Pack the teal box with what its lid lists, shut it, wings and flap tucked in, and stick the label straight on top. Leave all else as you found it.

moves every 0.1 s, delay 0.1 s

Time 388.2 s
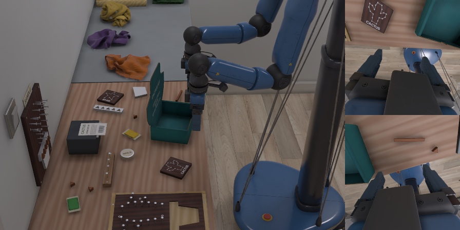C536 R520777689500600500513500599094e592723722 L521762603500600500513500599094e594728624

hold
R499498503499498501500
R498496508498494501500
R496494514498489502500
R493491520497485503500
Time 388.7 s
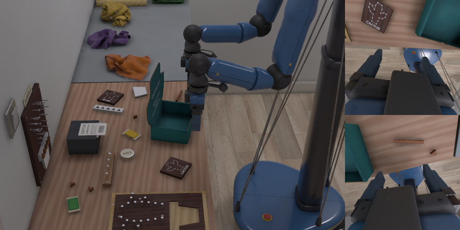C536 R519776691499600498506502600094e593724723 L521762603500600500513500599094e594728624

R492490523496483504500
R492489523495482504500
R493489522496482504500
R493489522496482504500
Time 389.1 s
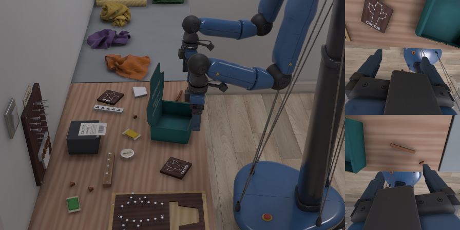C536 R515771702494599490477508597094e595725728 L521762603500600500513500599094e594728624

R492490523496482504500
R492490523496482504500
R493489522496482504500
R493489523496482504500
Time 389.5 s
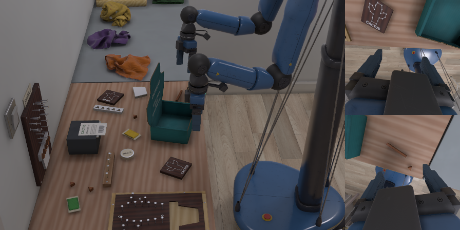C536 R512767711492598483454512588094e595725731 L521762603500600500513500599094e594728624

R493489523496482504500
R493489522496483504500
R494491519497485503500
R496493514498489502500
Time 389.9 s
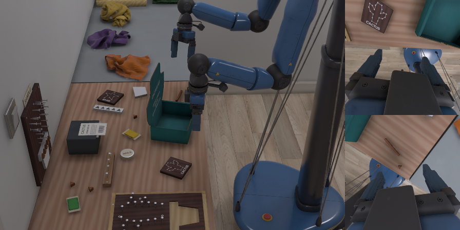C536 R509762721492596474432514572094e592725735 L521762603500600500513500599094e594728624

R498496508499494501500
hold
R500500500500499500500
hold
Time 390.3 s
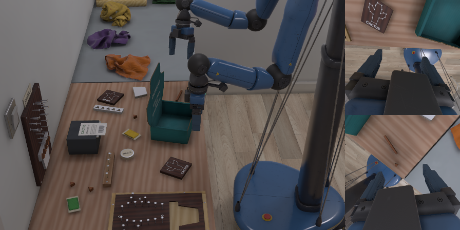C536 R509761724493596472425514565094e590724737 L521762603500600500513500599094e594728624

hold
B500502499
B501508495
B501516489
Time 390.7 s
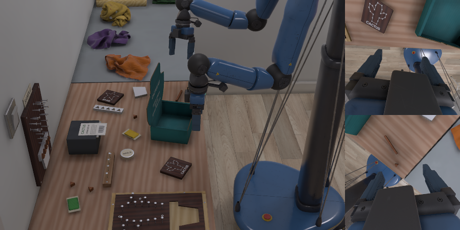C536 R509761724493596472426514566094e590724736 L520761603500600500513500599094e593728623

R500499498 B502524483
B503532479
B504539475
B504545471
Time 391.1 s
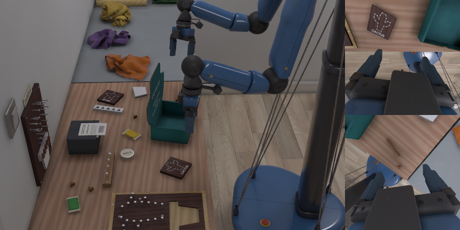C536 R509761719491596472429514569094e591724729 L514761598500600500519500598094e589728617

B505549467
B506553464
B507556461
B507559460
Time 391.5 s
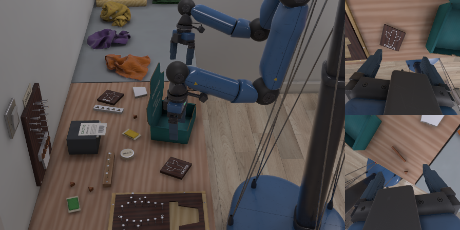C536 R508761709488596473438514577094e590724707 L499762588500600500530500595094e574728596

B507561459
B507561459
B507560459
B506558461
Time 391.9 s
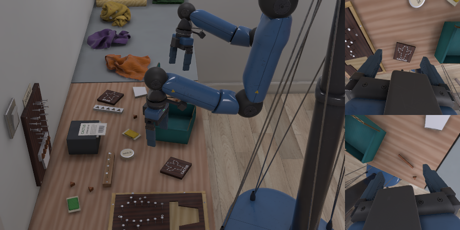C536 R505761698485596475448514584094e587724687 L481762580500600500542500591094e557728578

B506555463
B505551465
B505547468
B504541472
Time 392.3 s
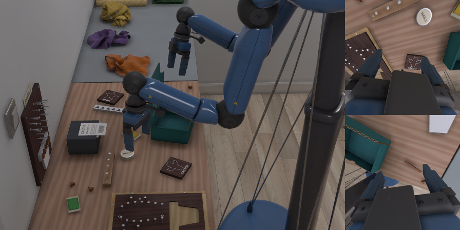C536 R502761690483596477458514590094e582724669 L465762574500600500551500586094e541728565

B503535477
B502528481
B502521486
B501513491
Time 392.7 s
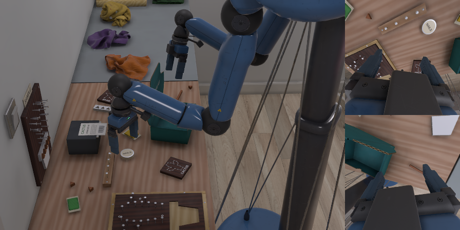C536 R500761685481596478463514592094e579724661 L456762572500600500556500583094e532728559

hold
hold
hold
hold
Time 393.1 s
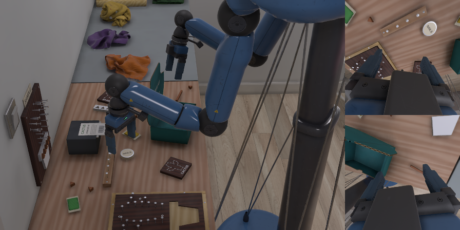C536 R500761685481596478464514592094e578724659 L455762572500600500557500582094e530728558

hold
hold
L509505501501499501500
L521509503
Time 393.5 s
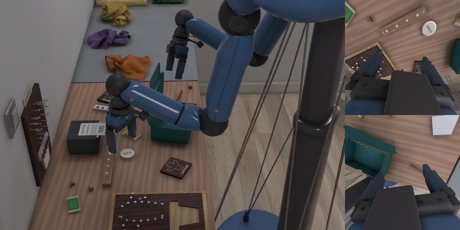C536 R500761685481596478464514592094e578724659 L456762572500600500557500582094e530728558

L534513506501498502500
L542516508502496503500
L546518508503496503500
L546519507503497504500
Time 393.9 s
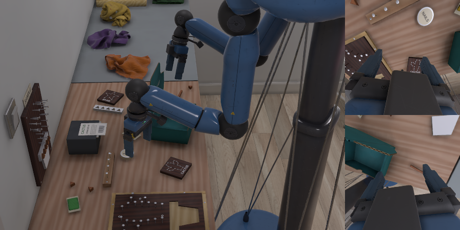C536 R500761685481596478464514592094e578724659 L474769575496600503553500585094e551729553

L545522507502496504500
L543524507502496503500
L538526506502496503500
L533527505502497502500
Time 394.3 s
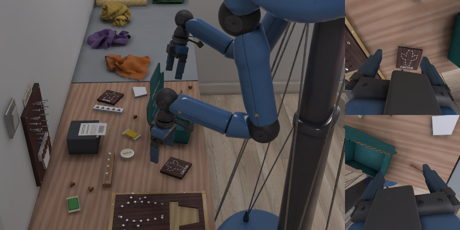C536 R500761685481596478464514592094e578724659 L490778578490599505548500588094e568726545

L524523504501498502500
L515517503501498502500
L507509501
L502503500
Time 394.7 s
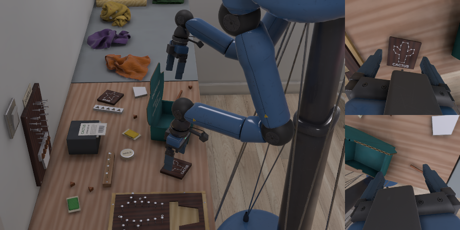C536 R500761685481596478464514592094e578724659 L500788579487599506545500589094e576722537

hold
hold
L500499500
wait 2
L500499501
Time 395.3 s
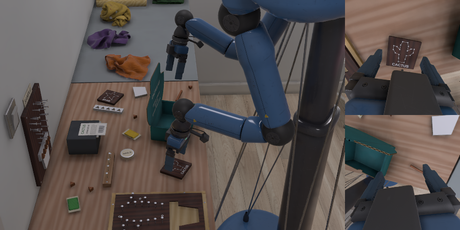C536 R500761685481596478464514592094e578724659 L500788579487599506545500589094e577721536

hold
hold
hold
L500504500
L500508500
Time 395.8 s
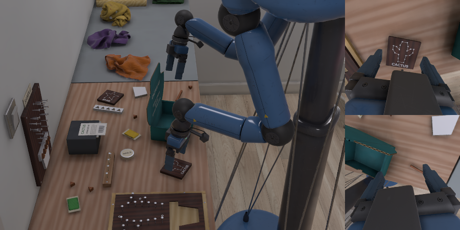C536 R500761685481596478464514592094e578724659 L500787580487599506545500589094e576721536

L500510500
L500510500
L500510500
L500511500
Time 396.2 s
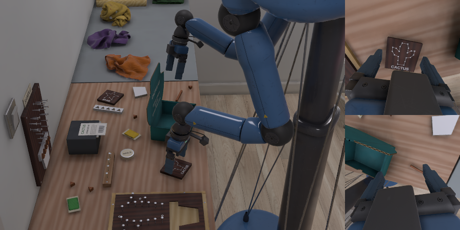C536 R500761685481596478464514592094e578724659 L500792580487599506545500589094e576722537

L500510500
L501509500
hold
L500501500
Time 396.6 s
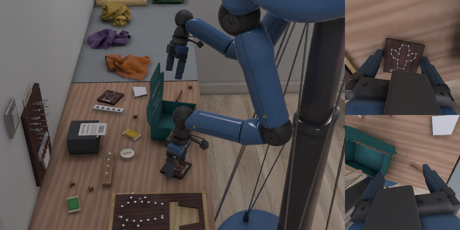C536 R500761685481596478464514592094e578724659 L500796580487599506545500589094e575722537

hold
L500500500
hold
hold
L500500500500500500488
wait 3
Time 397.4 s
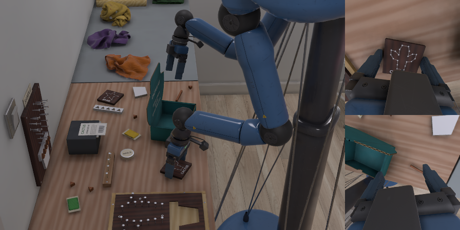C536 R500761685481596478464514592094e578724659 L500797580487599506545500589087e575722537

hold
hold
hold
L500499500500500500496
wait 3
L500491502
L500481505
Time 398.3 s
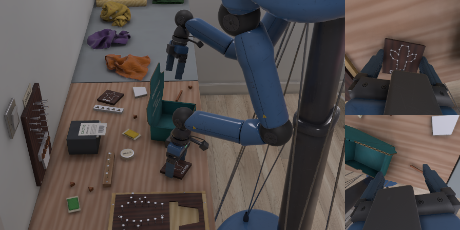C536 R500761685481596478464514592094e578724659 L500796580487599506545500589086e575722537

L500473516500498499500
L501469527501497499500
L502469536501497499500
L502471541501497499500
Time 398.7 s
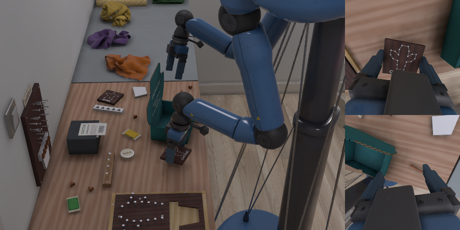C536 R500761685481596478464514592094e578724659 L500784588488599506542500591086e571723534

L503474545500496499500
L503478547500496500500
L503484549501496500500
L503489550501495499500
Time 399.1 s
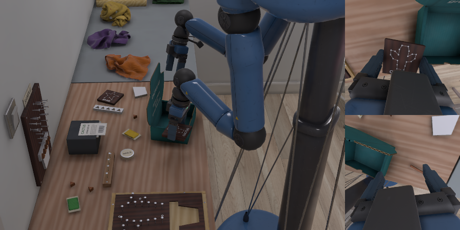C536 R500761685481596478464514592094e578724659 L502773611487599506536499593086e553728542

L501496551500495499500
L499504550500495500500
L495515546500495500500
L491525540500495500500
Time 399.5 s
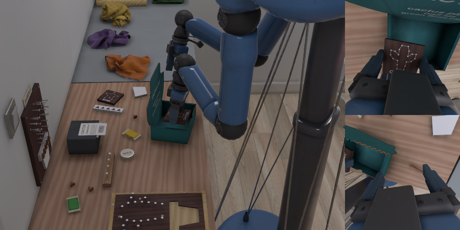C536 R500761685481596478464514592094e578724659 L502774630487599504529500596086e544729554

L487532530501495501500
L487536519501496501500
L491532509500497500500
L495525502500498500500
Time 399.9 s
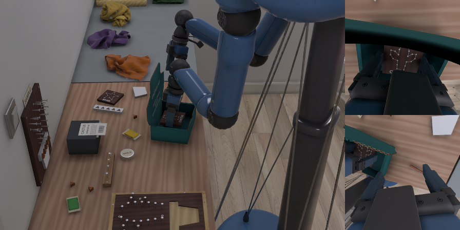C536 R500761685481596478464514592094e578724659 L497789642487599503522500597086e538728568

L498519499
L500514499
L500508499
hold
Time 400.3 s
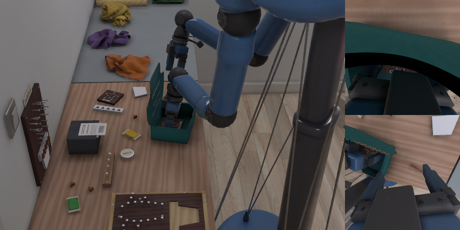C536 R500761685481596478464514592094e578724659 L496795642486599503522500598086e538728568

hold
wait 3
L501500500
hold
hold
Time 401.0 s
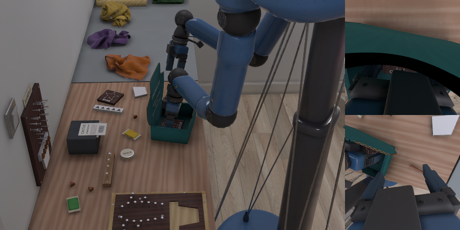C536 R500761685481596478464514592094e578724659 L496796642486599503522500598086e538728568

hold
L500500500500500500510
hold
hold
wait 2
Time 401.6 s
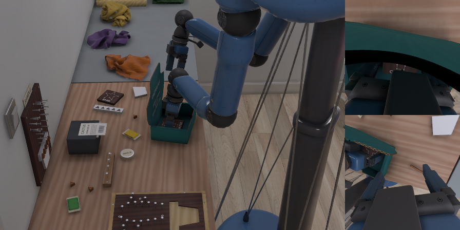C536 R500761685481596478464514592094e578724659 L496796642486599503522500598094e538728568

hold
L500493499
L500483499
L501470497
L503459492
